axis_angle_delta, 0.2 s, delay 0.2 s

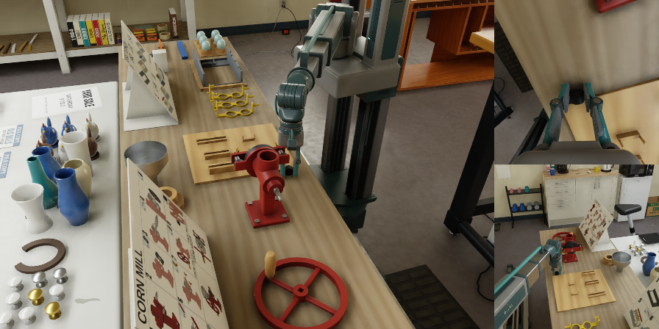R 492 518 9, 7 16 -98, 92 -39 0, 24. Base. Camera 999 1444 771, -30 -76 -58, -93 38 -1

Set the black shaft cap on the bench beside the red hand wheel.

position: 0.6 -2.4 4.4; rotation: 0.03 -0.02 1.00 0.5; gripper: 0.0
